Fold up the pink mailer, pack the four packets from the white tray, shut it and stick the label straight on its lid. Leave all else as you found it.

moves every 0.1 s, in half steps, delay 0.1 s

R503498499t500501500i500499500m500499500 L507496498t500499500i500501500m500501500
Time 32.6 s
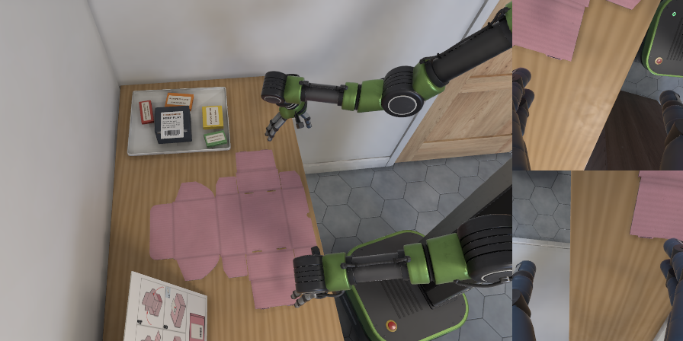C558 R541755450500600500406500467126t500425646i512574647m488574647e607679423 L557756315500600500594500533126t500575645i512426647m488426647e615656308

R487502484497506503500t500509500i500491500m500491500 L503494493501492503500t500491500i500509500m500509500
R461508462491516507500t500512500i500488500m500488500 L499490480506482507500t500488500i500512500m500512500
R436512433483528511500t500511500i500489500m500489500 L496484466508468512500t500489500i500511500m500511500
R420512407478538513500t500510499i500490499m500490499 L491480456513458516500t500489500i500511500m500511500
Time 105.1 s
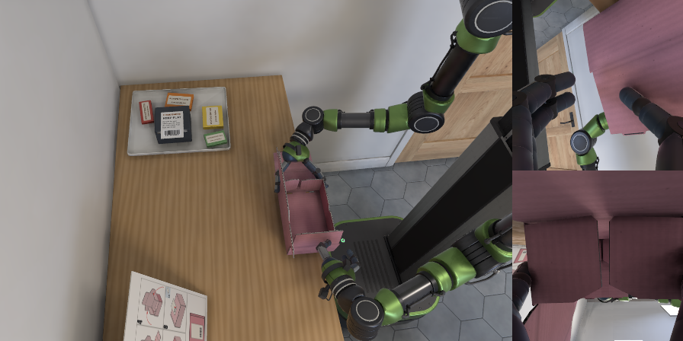C558 R549769401509540409599504511126t500427644i512586640m488587640e642719441 L569751342523563574417473549045t500531645i512469647m488469646e649719330

L480496529466520528500
L480500529466518532500t500503501
L481502527467518535500t500504501
L481504527467518537500t500505501
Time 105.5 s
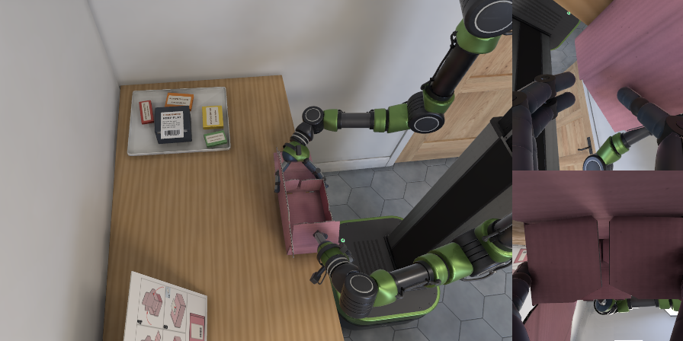C558 R549769401509540409599504511126t500427644i512586641m488587640e642719441 L566750346520579558428472563043t500529645i512469647m488469646e649719330

L482508525467518537500t500506501
L483510523469516537500
L483512521469516537500t500505501
L482514519470516538500t500505501
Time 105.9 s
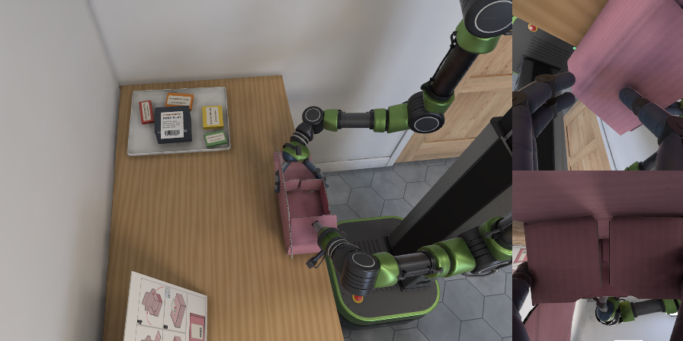C558 R549769401509540409599504511126t500427644i512586641m488587640e642719441 L562752350507591541440471575045t500531645i512469647m488469646e652719331

L483518517470516538500
L482518514472516541500t500504500
L484520515472514541500
L482520513472514541500
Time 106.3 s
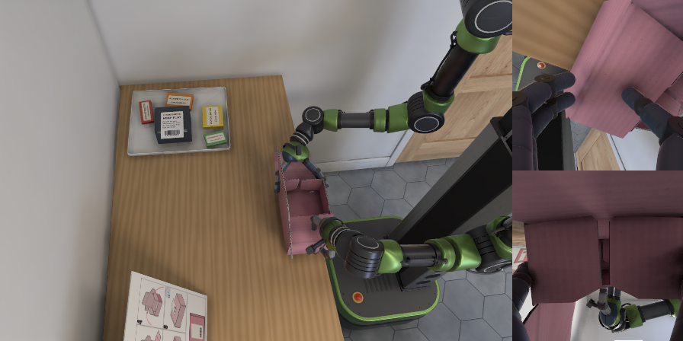C558 R549769401509540409599504511126t500427644i512586640m488587640e642719441 L559755352490596526453472584048t500534646i512469647m488469646e656719332

L483524511470516540500t500501500
L479526509470516540500
L480528507472516541500t500499500
L479530505472516541500
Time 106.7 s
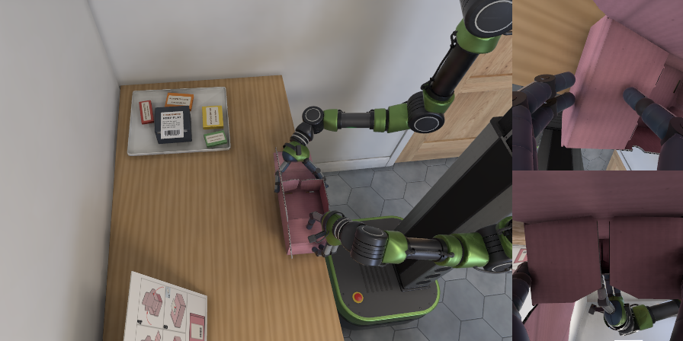C558 R549769401509540409599504511126t500427643i512586640m488587640e642719441 L555758353471595513466477591049t500535645i512469647m488469646e662718332

L480532503472516541500t500498500
L478534502472516541500t500497500
L476536501470514540500
L475536499470514540500t500496500
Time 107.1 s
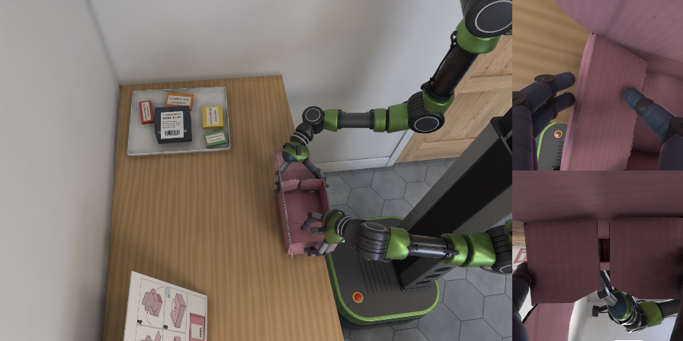C558 R549769401509540409599504511126t500427643i512586640m488587640e642719441 L551762354451587503479485597048t500535645i512469647m488469646e668718331

L473532498470514540500
L474530496473512537500
L480522497481510527500t500497500
L489514496487504517500
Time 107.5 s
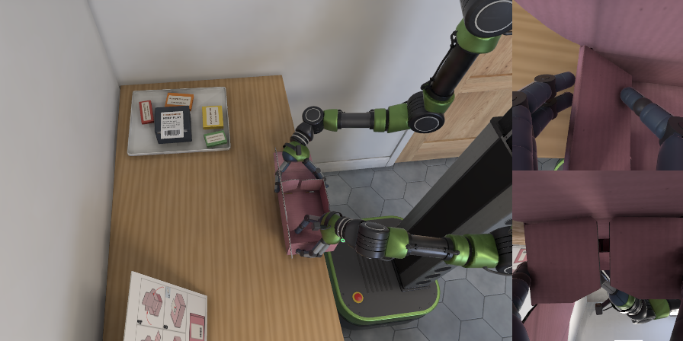C558 R549769401509540409599504511126t500427643i512586640m488587639e642719441 L546766354434575495489496599046t500533645i512469647m488469646e671717330

hold
Lt500498501
L499504497500500500500
hold
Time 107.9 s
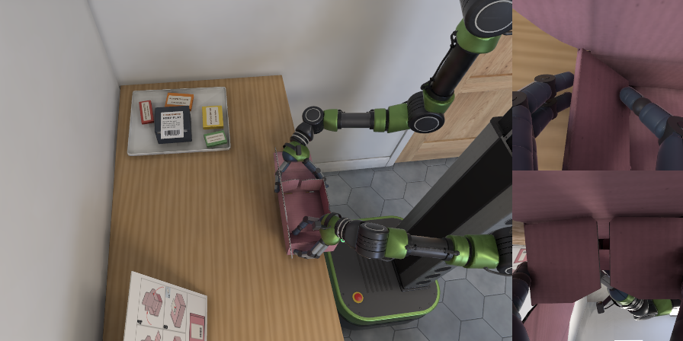C558 R549769401509540409599504511126t500427643i512586640m488587639e642719441 L545767354430571493490500600045t500532646i512469647m488469646e671717330

hold
hold
L498508493500500494500t500497499i500504500m500504500
L498512489501500485500t500498499i500505500m500505500
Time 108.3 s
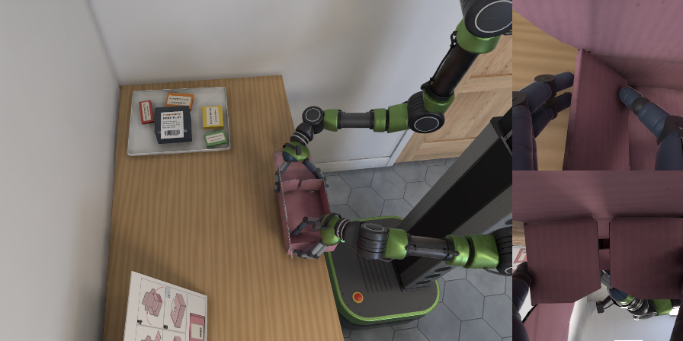C558 R549769401509540409599504511126t500427643i512586640m488587639e642719441 L545767354430571494491499600045t500532646i512469647m488469646e671717330

L498518484503500482500i500505500
L496520481502500479500t500499500i500505500m500505500
L497520480502500477500t500499500i500505500m500504500
L497518480502500479500t500500501i500505500m500504500
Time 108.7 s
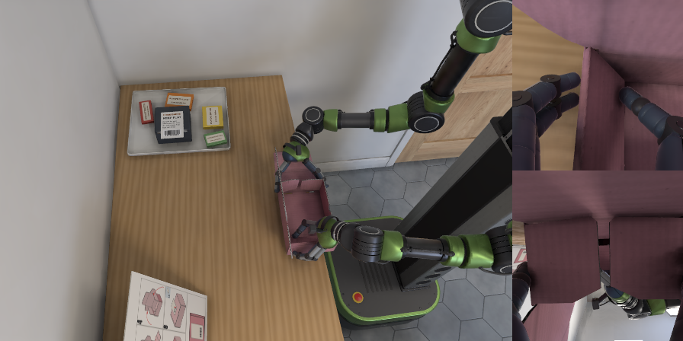C558 R549769401509540409599504511126t500427643i512587640m488587639e642719441 L545770352436577495491499600039t500531645i512475647m488475646e668717331

L499514485502500484500t500499500i500505500m500504500
Lt500499500i500505500m500504500
Li500505500m500504500
Lt500499500i500505500m500504500
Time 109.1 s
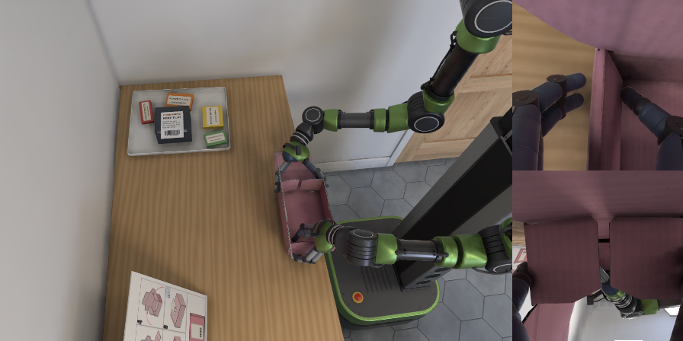C558 R549769401509540409599504511126t500427643i512587640m488587639e642719441 L545772350443582496492499600034t500531646i512481647m488479646e664718331

Li500505500m500504500
Li500505500m500504500
Li500505500m500504500
Li500505500m500504500
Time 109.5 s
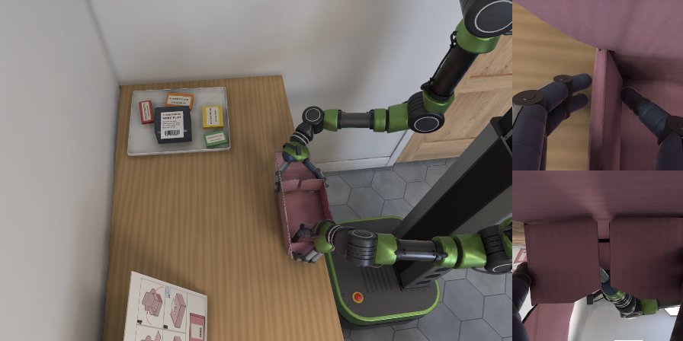C558 R549769401509540409599504511126t500427643i512587640m488587639e642719441 L545772350443582496491499600030t500532646i512486647m488484646e664718331

Li500503500m500504501
Li500500499m500504500
Lt500494499i500505498m500502499
Lt500485496i500511495m500508496
